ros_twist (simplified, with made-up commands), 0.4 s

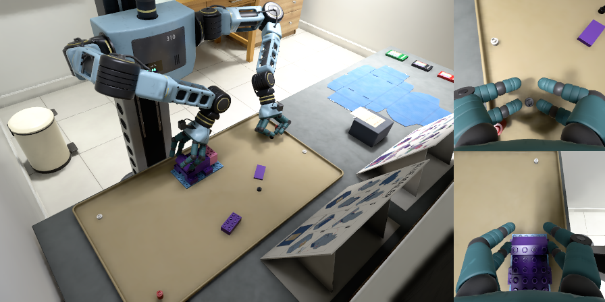R 391 -115 97, 1 -63 -78, -100 -1 0, 42, tips 19 -29 131, 19 29 131, -19 37 132, -19 -36 132. L 453 270 26, 61 -16 -78, -26 -97 0, 20, tips 19 18 109, 19 -18 109, -19 -18 109, -19 18 109. Base. Camera 987 -468 805, -53 48 -70, 64 77 4

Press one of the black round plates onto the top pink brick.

right_twist: {linear: {x: 0.000, y: 0.002, z: -0.015}, angular: {x: 0.00, y: 0.00, z: 0.00}}
right_gripper: {position: 0.042}
right_thumb: {thumb_x: 0.000, thumb_y: 0.000, thumb_z: 0.000}
right_index: {index_x: 0.000, index_y: 0.000, index_z: 0.000}
right_middle: {middle_x: 0.000, middle_y: 0.000, middle_z: 0.000}
right_ring: {ring_x: 0.000, ring_y: 0.000, ring_z: 0.000}
left_twist: {linear: {x: 0.000, y: -0.001, z: -0.004}, angular: {x: 0.00, y: 0.00, z: 0.00}}
left_gripper: {position: 0.021}
left_thumb: {thumb_x: 0.000, thumb_y: 0.000, thumb_z: 0.000}
left_index: {index_x: 0.000, index_y: 0.000, index_z: 0.000}
left_middle: {middle_x: 0.000, middle_y: 0.000, middle_z: 0.000}
left_ring: {ring_x: 0.000, ring_y: 0.000, ring_z: 0.000}
cmd_vel: {linear: {x: 0.000, y: 0.000}, angular: {z: 0.000}}
